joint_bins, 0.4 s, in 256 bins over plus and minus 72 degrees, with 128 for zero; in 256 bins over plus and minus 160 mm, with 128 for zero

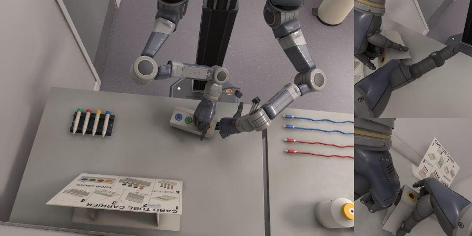R joints 12 81 -111 107 27 -99 118, 475 -42 52, 28 -8 -96, 92 -27 29, 89, tips 20 -31 114, 22 102 125, 7 44 74, -10 40 66, -21 39 59. L joints 32 61 -80 80 84 -80 -62, 461 70 1, 5 14 -99, 25 96 15, 66, tips 123 -19 41, 21 -42 64, 4 -159 95, -16 -143 97, -17 -40 55. Torso joints 569. Base. Camera 913 -134 1156, -40 -2 -92, -8 100 1

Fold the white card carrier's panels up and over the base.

128 128 128 128 128 128 128 148 126 150 136 128 128 128 128 128 128 128 128 128 128 128 128 128 128 128 128 128 128 128 137 128 128 128 128 128 128 128 128 128 128 128 128 128 128 128 128 128 128 128
